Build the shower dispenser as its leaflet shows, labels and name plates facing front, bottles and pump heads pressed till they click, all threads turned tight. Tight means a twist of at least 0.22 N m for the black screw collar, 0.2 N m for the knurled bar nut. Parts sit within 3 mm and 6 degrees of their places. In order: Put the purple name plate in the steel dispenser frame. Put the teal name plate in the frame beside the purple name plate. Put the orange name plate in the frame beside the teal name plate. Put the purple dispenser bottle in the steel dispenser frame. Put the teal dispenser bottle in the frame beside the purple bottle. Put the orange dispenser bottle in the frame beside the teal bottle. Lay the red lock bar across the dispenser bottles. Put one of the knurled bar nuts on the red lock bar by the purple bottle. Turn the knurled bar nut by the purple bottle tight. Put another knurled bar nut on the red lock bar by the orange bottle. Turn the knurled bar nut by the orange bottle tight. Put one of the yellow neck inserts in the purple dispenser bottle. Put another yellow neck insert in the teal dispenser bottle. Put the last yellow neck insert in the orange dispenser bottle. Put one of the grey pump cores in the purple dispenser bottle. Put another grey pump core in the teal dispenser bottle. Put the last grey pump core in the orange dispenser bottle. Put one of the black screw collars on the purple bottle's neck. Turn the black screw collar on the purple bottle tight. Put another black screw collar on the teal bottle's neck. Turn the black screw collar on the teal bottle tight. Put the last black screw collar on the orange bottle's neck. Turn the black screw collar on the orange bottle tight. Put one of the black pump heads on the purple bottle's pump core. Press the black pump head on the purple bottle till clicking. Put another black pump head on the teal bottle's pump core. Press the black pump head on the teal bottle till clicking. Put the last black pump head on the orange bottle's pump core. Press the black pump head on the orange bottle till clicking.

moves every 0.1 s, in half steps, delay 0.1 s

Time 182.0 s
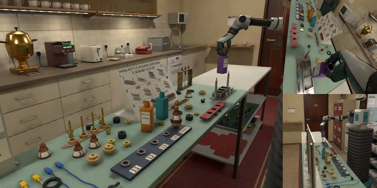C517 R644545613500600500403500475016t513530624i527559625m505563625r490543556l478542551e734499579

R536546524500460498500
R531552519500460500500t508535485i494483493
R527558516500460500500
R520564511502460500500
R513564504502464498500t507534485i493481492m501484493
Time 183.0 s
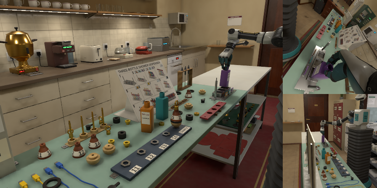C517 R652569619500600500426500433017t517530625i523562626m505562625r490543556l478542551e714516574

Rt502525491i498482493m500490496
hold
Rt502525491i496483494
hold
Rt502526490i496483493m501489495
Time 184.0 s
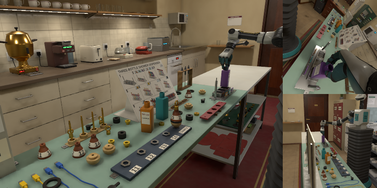C517 R652569619500600500426500433017t514530624i525561626m506563625r490543556l478542551e714516574

hold
hold
hold
R502500498494508499500
R501504496491514497500
R501506496491512497500
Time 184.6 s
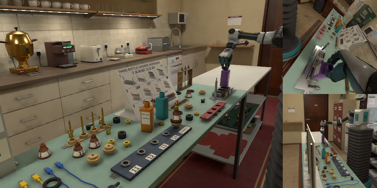C517 R652570619501600498423499436017t515530624i524561626m505563625r490543556l478542551e714516574

R501506496
R502504498
R499504496
R499502496
R499502496
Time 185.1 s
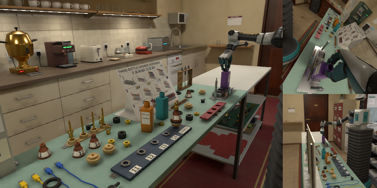C517 R652572619501600495421498438017t515530624i524561626m505563625r490543556l478542551e713517573

R502500498
hold
hold
hold
R501508496
R501522496
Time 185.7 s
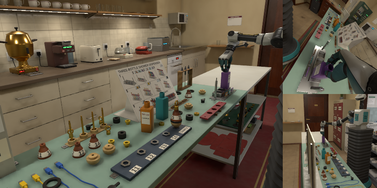C517 R652573619502600495421498438017t515530624i524561626m505563625r490543556l478542551e712517573

R499528496
R500522498
R500520498
R501520496
R501520496t504527490i497482493
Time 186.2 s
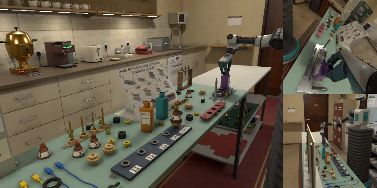C517 R652579619501600495421498438017t515530624i524561626m505563625r490543556l478542551e709519572

R501526496t504530488i497481492m501487494
Rt504534486i496481493m501485494
Rt504535484m500485493
R502512498
R502500498i496480492
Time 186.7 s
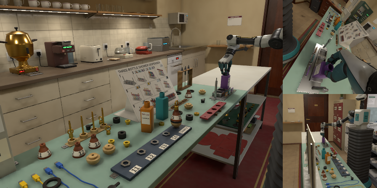C517 R652580619501600496421498438017t515530624i524561626m506563625r490543556l478542551e708519572

R500490498
R499484496
R499482494
hold
hold
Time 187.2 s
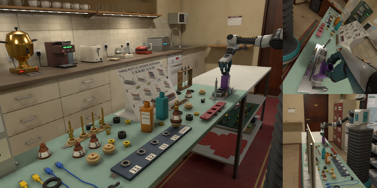C517 R652579619502600495421498438016t515531624i526561626m505563625r490543556l478542551e711519572

Rt503526490i496485494m500487494
Rt501509498i498495499m500496499
R499486496t500499500i500501500m500501500
Rt500498500i500503500m500503500
Rt500496499i500505499m500505499
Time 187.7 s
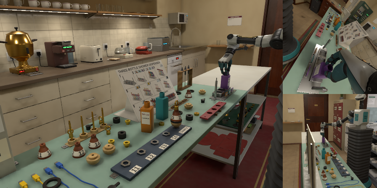C517 R652577619501600495421498438021t515527625i526562626m505564625r490543556l478542551e711519572

Rt500489499i501516499m500513500r500498504l501498503
Rt500488499i498513499m501509500r500499504l500499502
Rt500494500r500498507l500498505
Ri498501500l500499503
Rt500502500r500500504
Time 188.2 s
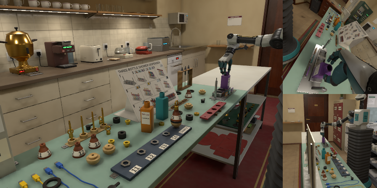C517 R652577619501600495421498438044t515517624i524576625m506575625r490540563l478540556e710519572

R501492496t500502500r500500502l501500502
R501476496r500500502
R497454496
R484436486r500500501l500500502
R465434473502498500500r500500501
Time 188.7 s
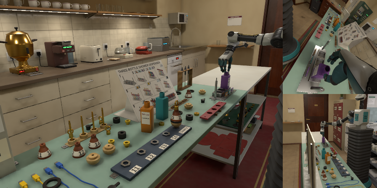C517 R651570618502600495421498438042t515518624i524576625m506575625r490540565l479539558e713517573

R438454455502496502500
R414480443
R402498435500496500500
R398500434502494500500
R400500435502494502500
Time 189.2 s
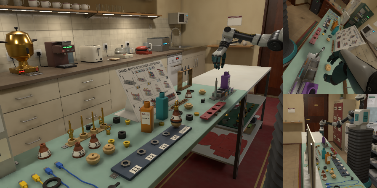C517 R628566604501600497424499435042t515518624i524576625m506575625r490540566l478539559e702523568

R400500435502494502500
R402500435502494502500
R402500433502494500500
R402498433502496502500
R402498435502496502500
